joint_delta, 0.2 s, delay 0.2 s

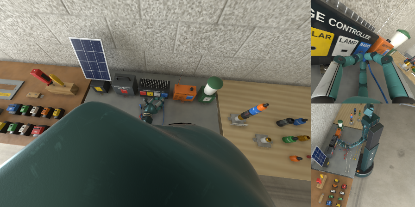R joints -66 -7 74 -118 -33 -144, 402 263 52, 100 -4 -7, -4 -100 5, 5, tips 0 -9 150, 11 6 150, -9 5 151. Torso joints 713. Base. Head 41 64. Camera 75 40 786, 33 29 -90, 66 -75 0

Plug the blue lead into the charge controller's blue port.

R514500502486513511508t500503499i469493479m532492477
